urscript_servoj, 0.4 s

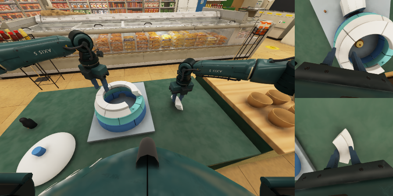R joints 95 35 -109 88 -85 75 40, 509 -176 58, 0 0 -100, 21 -98 0, 32. L joints 101 47 -97 95 -82 90 27, 490 229 164, 0 -1 -100, -36 -93 1, 49. Torso joints 371. Base. Head 0 46. Camera 111 0 480, 70 0 -72, 0 -100 0
servoj([1.6638, 0.6109, -1.8956, 1.5413, -1.4853, 1.3018, 0.6920]) # right
rq_move(181) # right
servoj([1.7679, 0.8118, -1.6975, 1.6595, -1.4315, 1.5687, 0.4762]) # left
rq_move(141) # left
set_torso([0.371])
set_base([0.000, 0.000, 0.0000])
set_head([0.0003, 0.7993])

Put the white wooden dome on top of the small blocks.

servoj([1.7743, 0.5720, -1.8306, 1.5800, -1.4067, 1.4276, 0.8259]) # right
rq_move(254) # right
servoj([1.8074, 1.0579, -1.6705, 1.9119, -1.4174, 1.6308, 0.3701]) # left
rq_move(130) # left
